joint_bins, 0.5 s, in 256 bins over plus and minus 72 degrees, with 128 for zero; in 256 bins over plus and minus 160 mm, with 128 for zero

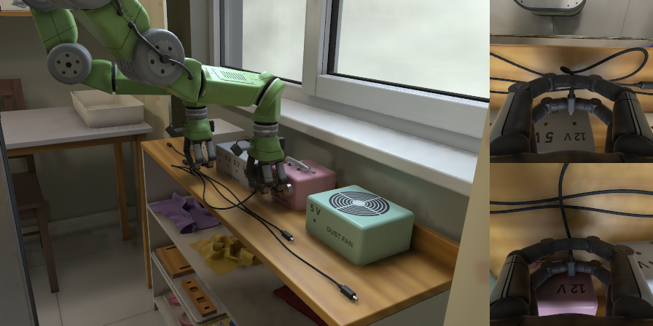R joints -13 0 30 49 28 -94 -50, 481 -107 30, 1 0 -100, -2 100 0, 0, tips 18 -6 129, 18 4 130, -18 11 130, -18 -12 130. L joints -13 -5 6 86 147 103 70, 404 126 31, 3 0 -100, 1 100 0, 0, tips 18 6 130, 18 -4 129, -18 -11 130, -18 12 130. Torso joints 842. Base. Camera -24 -915 436, 46 83 -33, 88 -48 1

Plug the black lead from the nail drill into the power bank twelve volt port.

128 121 131 133 129 126 128 0 128 113 136 128 150 141 128 146 140 128 110 140 128 127 128 129 128 128 128 0 128 128 128 128 128 128 128 128 128 128 128 128 128 128 128 128
